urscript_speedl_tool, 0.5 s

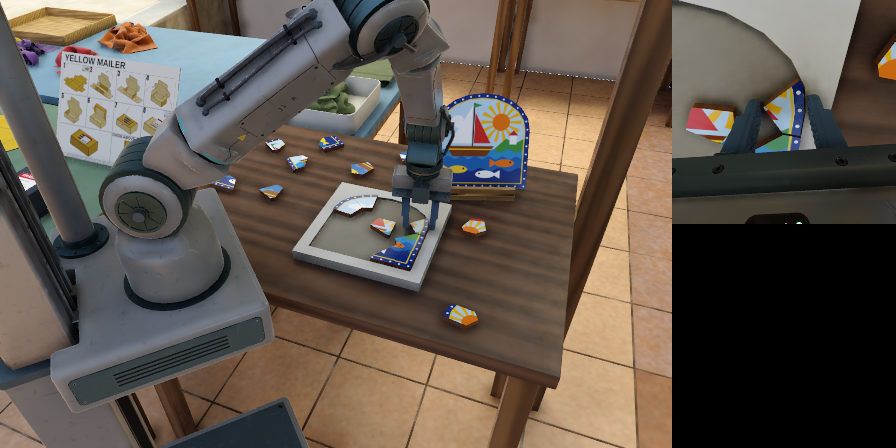R 149 654 832, 0 100 0, 98 0 -21, 43. Base. Camera 690, -2 62 79, 100 3 0

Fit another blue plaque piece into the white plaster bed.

speedl(in_tool([-0.057, 0.025, -0.053, 0.00, 0.00, 0.05]), a=5)
rq_move(105)
set_base([0.000, 0.000, 0.000])
